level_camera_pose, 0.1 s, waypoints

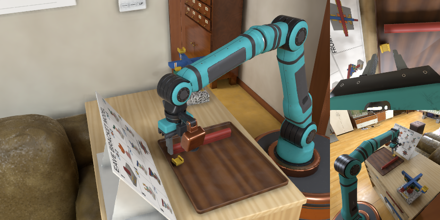R 0 686 863, 0 100 0, 83 0 55, 44. Camera 764, -3 53 85, 100 6 0
R500671466500600500583500555044

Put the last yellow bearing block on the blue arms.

R500672466500600500583500555044
